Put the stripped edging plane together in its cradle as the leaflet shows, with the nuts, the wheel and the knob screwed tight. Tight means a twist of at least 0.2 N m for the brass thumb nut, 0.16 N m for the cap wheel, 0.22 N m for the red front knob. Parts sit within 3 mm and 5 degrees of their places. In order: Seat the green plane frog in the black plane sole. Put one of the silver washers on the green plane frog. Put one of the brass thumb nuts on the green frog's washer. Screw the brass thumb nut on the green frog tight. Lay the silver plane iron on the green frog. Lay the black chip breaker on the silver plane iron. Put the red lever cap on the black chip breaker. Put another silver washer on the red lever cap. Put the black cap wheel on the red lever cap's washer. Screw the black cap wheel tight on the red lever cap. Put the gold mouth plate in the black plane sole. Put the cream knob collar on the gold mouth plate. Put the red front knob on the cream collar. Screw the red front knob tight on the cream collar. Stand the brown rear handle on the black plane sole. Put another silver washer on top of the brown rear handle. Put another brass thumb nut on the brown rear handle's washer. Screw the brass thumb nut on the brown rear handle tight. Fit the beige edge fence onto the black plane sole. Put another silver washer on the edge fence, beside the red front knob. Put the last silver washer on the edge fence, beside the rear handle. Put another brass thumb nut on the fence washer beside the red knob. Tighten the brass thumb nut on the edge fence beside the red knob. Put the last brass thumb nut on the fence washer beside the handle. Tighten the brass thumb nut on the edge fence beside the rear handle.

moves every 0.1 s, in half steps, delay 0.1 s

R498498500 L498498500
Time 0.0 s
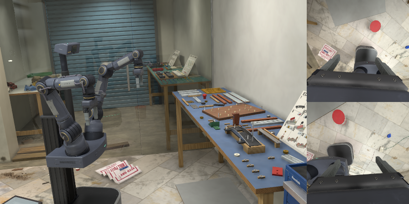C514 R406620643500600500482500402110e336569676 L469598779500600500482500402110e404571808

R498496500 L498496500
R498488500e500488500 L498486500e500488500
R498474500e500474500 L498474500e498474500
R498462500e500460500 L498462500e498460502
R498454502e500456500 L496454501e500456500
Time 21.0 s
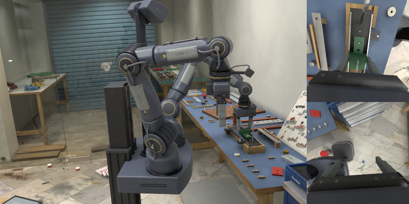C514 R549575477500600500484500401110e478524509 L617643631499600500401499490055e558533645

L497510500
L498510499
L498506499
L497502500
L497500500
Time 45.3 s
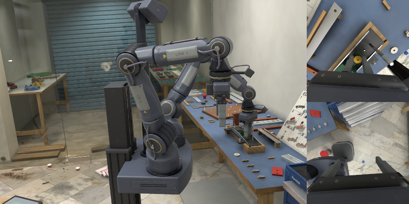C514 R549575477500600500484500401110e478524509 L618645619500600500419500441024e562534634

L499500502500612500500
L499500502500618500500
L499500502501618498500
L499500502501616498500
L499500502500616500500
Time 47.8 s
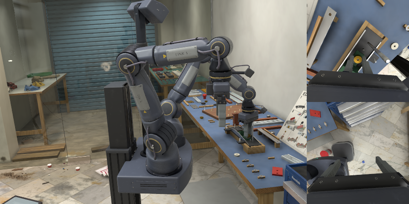C514 R549575477500600500484500401110e478524509 L618645619500600500405500467024e562534637

L499500502501616498500
L499500502501616498500
L499500502500616500500
L499500502500618500500e504508524
L499500502500610500515
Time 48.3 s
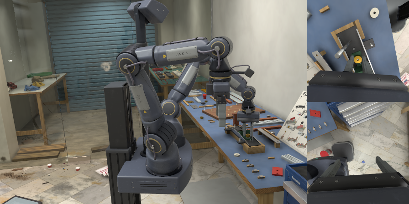C514 R549575477500600500484500401110e478524509 L618645619500600500424500564024e563536644

L499500502500570500507
L499500502498516499500
L499500502498456499500
L499500502500410500500
L498498499500388500500
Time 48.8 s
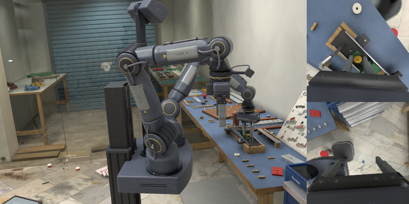C514 R549575477500600500484500401110e478524509 L618646620500600500417500556031e563536644

L498498499500382500500
L497498500500382500500
L497498500500384500500
L497498500500384500500
L498500499500392500491e498494463
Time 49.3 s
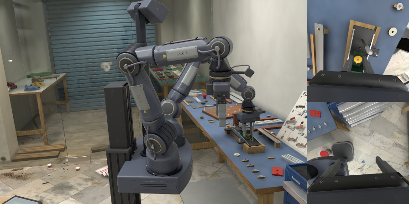C514 R549575477500600500484500401110e478524509 L618645619500600500414500448031e562534637

L500500500500432500500
L500498500500482500500
L498498503500544500500
L498498503500590500500
L498500503500612500496
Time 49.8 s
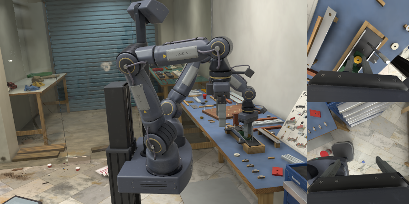C514 R549575477500600500484500401110e478524509 L618645619500600500409500458024e562534636

L499500502500616500500
L499500502500620500500
L499498502500618500500
L499498502500618500500
L499498502501610498500
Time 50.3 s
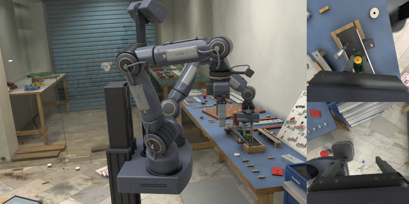C514 R549575477500600500484500401110e478524509 L618645619499600500417500556024e563537644

L500498503501572498500
hold
hold
hold
L500498503498498499514
L500498503498488499507
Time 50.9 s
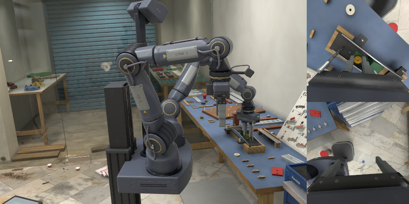C514 R549575477500600500484500401110e478524509 L617645619500600500439500579024e563537647

L500498503500450500500
L500498503500408500500e498490470
L500498503500386500500
L498498499500382500500
L497500498500382500500
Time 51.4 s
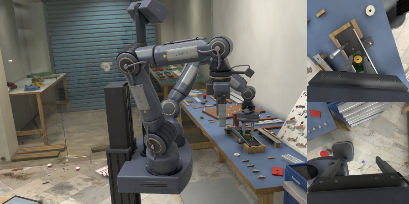C514 R549575477500600500484500401110e478524509 L618645619500600499402500518031e562535641

L497500500500384500500
L497500500500384500500
L497498500500390500491
L498498499500430500500
L499498502500482500500
